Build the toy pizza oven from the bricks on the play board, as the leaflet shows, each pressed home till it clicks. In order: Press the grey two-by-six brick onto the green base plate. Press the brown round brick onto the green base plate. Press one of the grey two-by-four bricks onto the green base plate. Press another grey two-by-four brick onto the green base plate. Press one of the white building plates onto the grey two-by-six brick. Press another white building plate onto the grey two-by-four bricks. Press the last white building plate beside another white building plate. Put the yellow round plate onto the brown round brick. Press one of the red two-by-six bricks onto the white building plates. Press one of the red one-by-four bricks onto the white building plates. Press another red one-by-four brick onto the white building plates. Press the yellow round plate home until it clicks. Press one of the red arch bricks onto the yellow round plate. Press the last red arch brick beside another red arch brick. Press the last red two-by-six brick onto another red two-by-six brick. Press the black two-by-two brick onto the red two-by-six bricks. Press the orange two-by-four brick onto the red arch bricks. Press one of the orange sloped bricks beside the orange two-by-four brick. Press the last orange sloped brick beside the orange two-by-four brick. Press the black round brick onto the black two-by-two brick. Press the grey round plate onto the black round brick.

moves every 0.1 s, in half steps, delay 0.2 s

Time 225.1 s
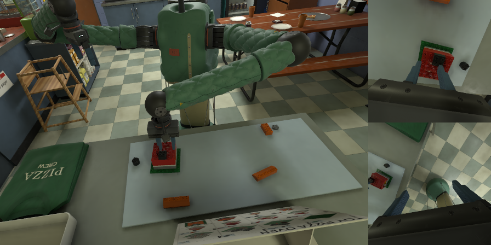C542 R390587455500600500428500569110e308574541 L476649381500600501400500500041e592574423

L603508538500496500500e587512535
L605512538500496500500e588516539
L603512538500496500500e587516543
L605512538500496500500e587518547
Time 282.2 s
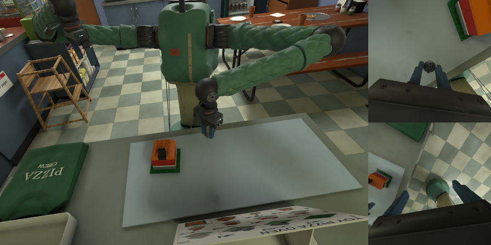C542 R390586455500600500428500569110e308574541 L512650395501600501430500571031e629577440

L393480461e388494448
L395482462e389496454
L399484464e390502459
L412492469e402506467
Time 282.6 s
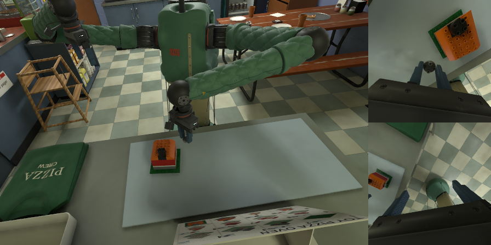C542 R390587455500600500428500569110e308574541 L490646386501600500430501571031e607574429

L430496474e417508474
L458502484
L475504493500502502500
L490506498
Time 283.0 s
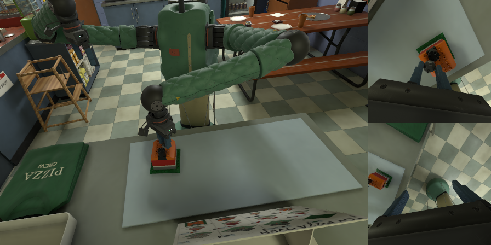C542 R390587455500600500428500569110e308574541 L471644379501600500430501571031e589573423

L498504500
hold
hold
L502498502
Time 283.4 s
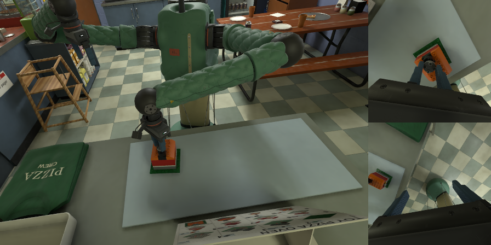C542 R390586455500600500428500569110e308574541 L467646378500600500431500572031e585574421

hold
hold
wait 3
L506498501
L508498501
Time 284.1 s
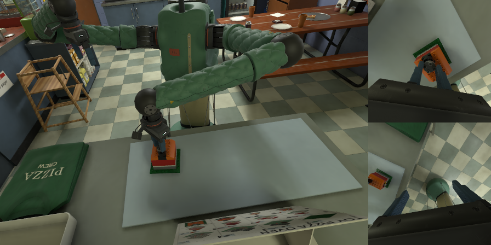C542 R390587455500600500428500569110e308574541 L467646378500600500431500572031e585574421

hold
hold
L502496502
hold
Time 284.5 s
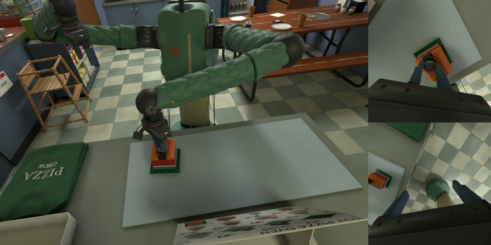C542 R390587455500600500428500569110e308574541 L468646378500600500431500572031e586574421

L502500500
L502506500
L502510500
L502508500500498500500
L502504500
L502502502
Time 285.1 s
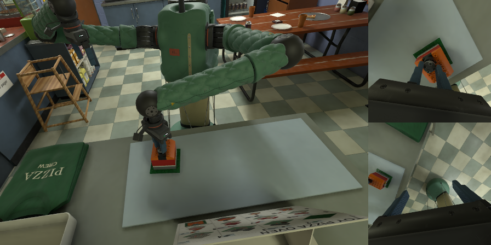C542 R390587455500600500428500569110e308574541 L467648378500600500431500572031e586575421

hold
hold
L504508503
L504514503
L504518503
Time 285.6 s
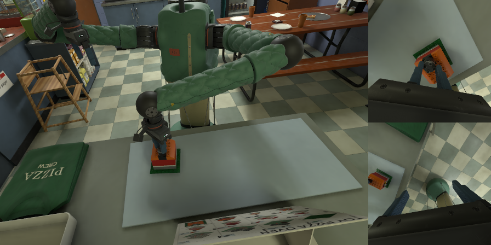C542 R390587456500600500428500569110e308574541 L467648377501600500430501571031e585576421

L504516503
L504518503
L504516503
L504508503
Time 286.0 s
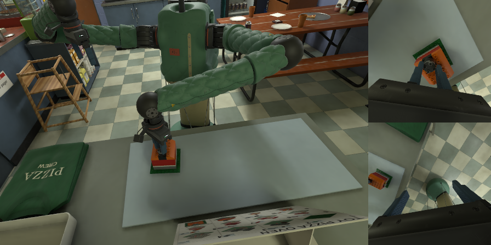C542 R390586456500600500428500569110e308574541 L467649377500600500430500571031e586577421

L504498503e490500498
L504496503
L504496503500500500500
hold
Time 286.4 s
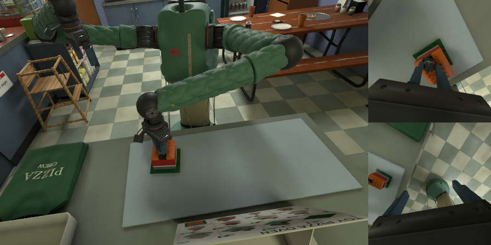C542 R390587455500600500428500569110e308574541 L467649377500600500430500571031e586576421

hold
L502496502500500500510
hold
hold
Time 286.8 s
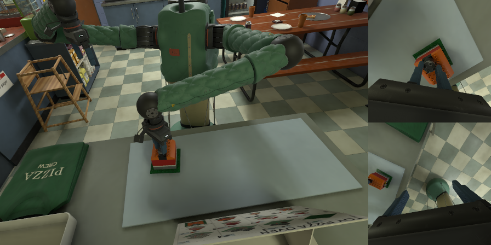C542 R390586455500600500428500569110e308574541 L467649378500600500430500571031e586576421

hold
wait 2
L503482507
L501464515
L500446531
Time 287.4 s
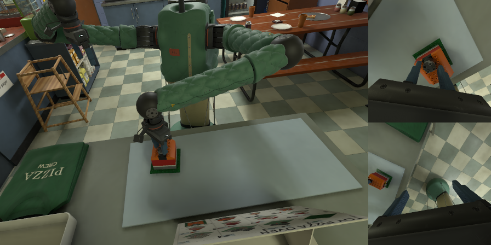C542 R390586455500600500428500569110e308574541 L467649378500600500430500571041e585576421

L499436547500500500540e499474506
L497432558500500500540e499468508
L495432568500500500540e499468508
L496438575500500500540e499472508
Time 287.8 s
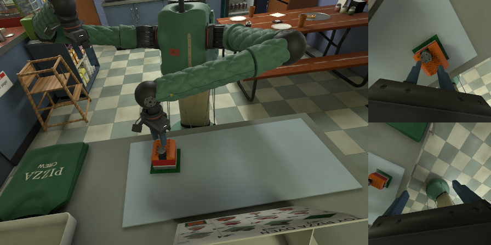C542 R390587455500600500428500569110e308574541 L467641382500600500430500571041e587571423

L496440575502500500531e499472508
L497454560e497480506
L499464547
L500478531
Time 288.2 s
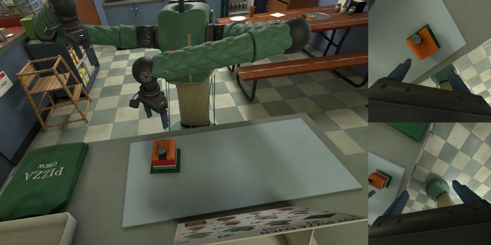C542 R390587456500600500428500569110e308574541 L466627398500600500430500571100e589563426

L501486518
L502494511
hold
hold
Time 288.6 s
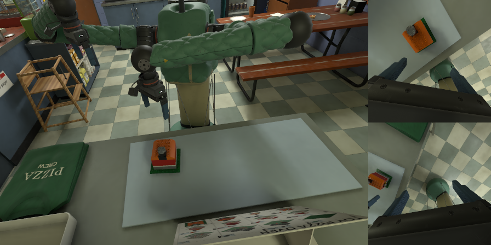C542 R390587455500600500428500569110e308574541 L465622405500600500430500571110e590560427

hold
hold
hold
hold
